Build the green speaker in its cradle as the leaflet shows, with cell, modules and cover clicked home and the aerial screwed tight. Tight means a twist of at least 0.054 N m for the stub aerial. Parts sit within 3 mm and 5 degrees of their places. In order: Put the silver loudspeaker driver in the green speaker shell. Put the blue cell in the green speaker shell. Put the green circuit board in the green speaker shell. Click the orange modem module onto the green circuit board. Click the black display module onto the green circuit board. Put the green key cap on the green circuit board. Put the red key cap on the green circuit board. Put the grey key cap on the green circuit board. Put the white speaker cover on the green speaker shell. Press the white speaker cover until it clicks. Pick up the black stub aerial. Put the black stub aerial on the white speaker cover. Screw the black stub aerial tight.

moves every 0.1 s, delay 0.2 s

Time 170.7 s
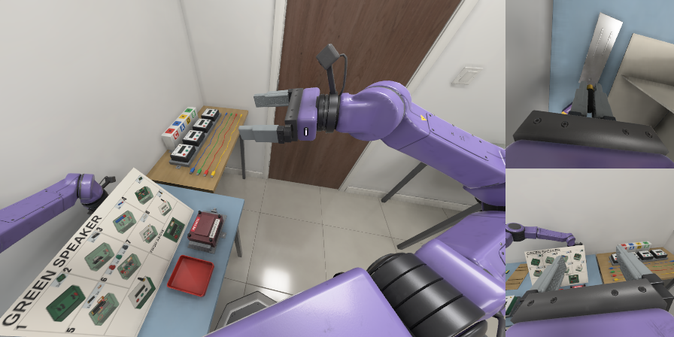C548 R501546331407521530528486595094e625566287 L370658328500600500599500486014e379571251 E481548

L501425500
L501425499
L501425499
L500426499
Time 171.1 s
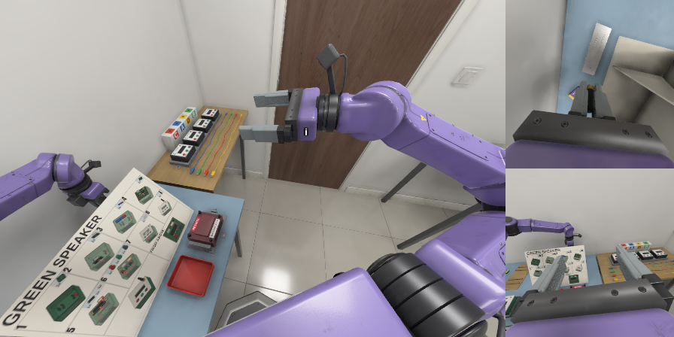C548 R501546331407521530528486595094e625566287 L370636329500600500599500486014e378562247 E481548

L500427499
L500434500
L500444500
L500458500500500500500
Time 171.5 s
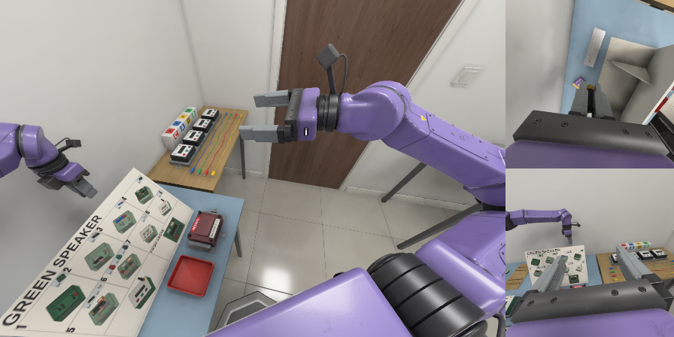C548 R501546331407521530528486595094e625566287 L370613328500600500599500486014e380552245 E481548

L500471500
L500483500
hold
hold
